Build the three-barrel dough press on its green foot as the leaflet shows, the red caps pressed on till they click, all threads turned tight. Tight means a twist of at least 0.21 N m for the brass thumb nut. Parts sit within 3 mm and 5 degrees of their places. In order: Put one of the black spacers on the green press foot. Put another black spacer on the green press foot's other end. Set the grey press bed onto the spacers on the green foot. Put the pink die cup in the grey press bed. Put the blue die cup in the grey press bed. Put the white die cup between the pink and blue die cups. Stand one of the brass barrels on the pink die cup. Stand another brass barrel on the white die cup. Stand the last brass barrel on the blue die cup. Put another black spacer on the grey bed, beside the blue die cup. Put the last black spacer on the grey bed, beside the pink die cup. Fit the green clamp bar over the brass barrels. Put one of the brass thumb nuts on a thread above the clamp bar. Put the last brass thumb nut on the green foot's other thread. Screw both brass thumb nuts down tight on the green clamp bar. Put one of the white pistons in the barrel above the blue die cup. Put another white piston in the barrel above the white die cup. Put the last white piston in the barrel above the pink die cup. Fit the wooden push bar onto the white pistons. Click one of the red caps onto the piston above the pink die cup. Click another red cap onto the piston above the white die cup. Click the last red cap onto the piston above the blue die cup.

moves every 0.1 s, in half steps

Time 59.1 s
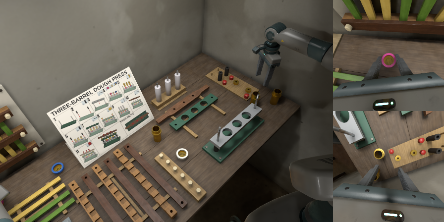C548 R608720489500600500479500598073e655651417 L305746349450580533555500584052e409675281

L504460499
L521440503
L545428510500502500500
L579428520500504500500
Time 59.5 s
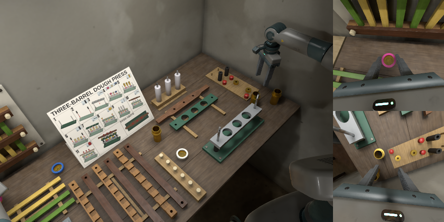C548 R608720489500600500479500598073e655651417 L308738350450580533555500583052e409673277

L613430528500508500500
L639434535500510500500
L656438539500510500500
L662444541500510500500
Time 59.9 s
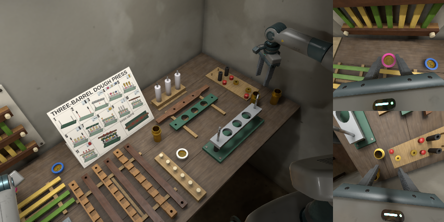C548 R608720489500600500479500598073e655651417 L329728356451580535559501581052e411675263

L667450543502510499500
L668454542502510499500
L671458542502512499500
L671462542499512498500
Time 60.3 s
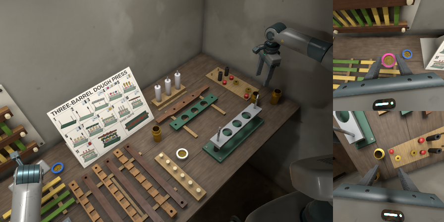C548 R608720489500600500479500598073e655651418 L355721363452579538563500578052e412678257

L672464543499512498500
L672464543499510498500
L672464543500510497500
L672464543500512497500
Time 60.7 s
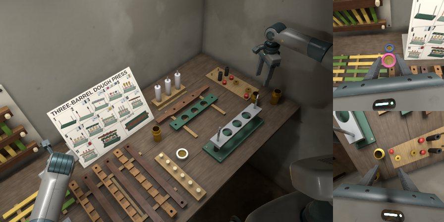C548 R608720489500600500479500598073e655651418 L382715371454579541567500574052e412677258

L672464543499512498500
L672464543499512498500e493452569
L672464543497512497500e491440583
L671462542499512498500e495432590
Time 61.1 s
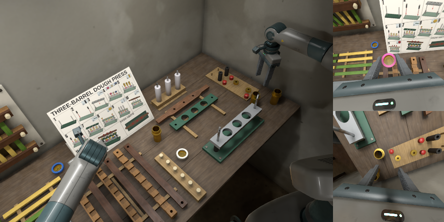C548 R608720489500600500479500598073e655651418 L408709378457579544571500570052e410671267

L671464542499510498500e499424605
L671464542499510498500e507416617
L671464542499510498500e515410626
L671464542499512498500e525406633
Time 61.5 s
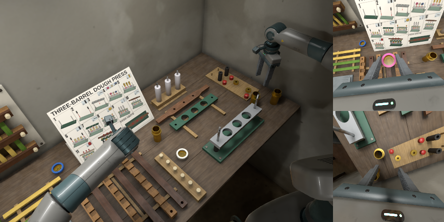C548 R608720489500600500479500598073e655651418 L434703385459579546575500566052e410658284

L671464542499512498500e537406641
L671462542499512498500e550404646
L670462540499510498500e562406649
L668462542499510498500e577408647
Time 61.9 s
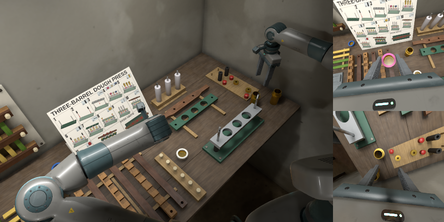C548 R608720489500600500479500598073e655651417 L461697392462580548579500562052e417643306

L668464542500510500500e588412645
L668464542500512500500e600416638
L668462542500512500500e611422632
L667462540502512499500e618430623
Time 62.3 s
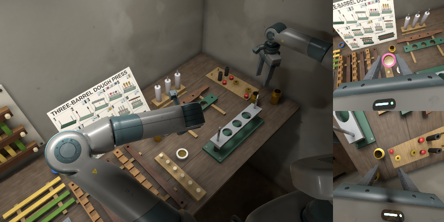C548 R608720489500600500479500598073e655651417 L488692400465580549582501557052e432628329

L667462540502510499500e625436615
L667468540502510499500e631446607
L670474540500510497500e637456601
L667486540499510498500e638468596
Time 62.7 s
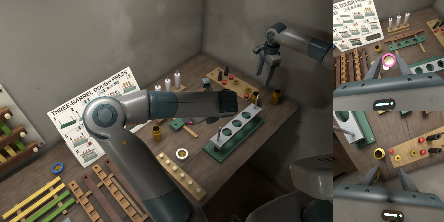C548 R609720489500600500479500598073e655651417 L514687407468580551585500553052e453618347

L663500538500512500500e638482590
L650520536502510499500e629500585
L635542533502510499500e618516578
L615562529502508499500
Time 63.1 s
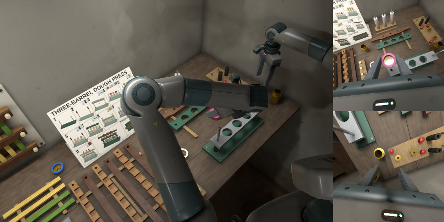C548 R609720489500600500479500598073e655651417 L538691413470580553588501548052e475616361

L597584523502508499500
L577604517
L557622512
L538622508e548574557
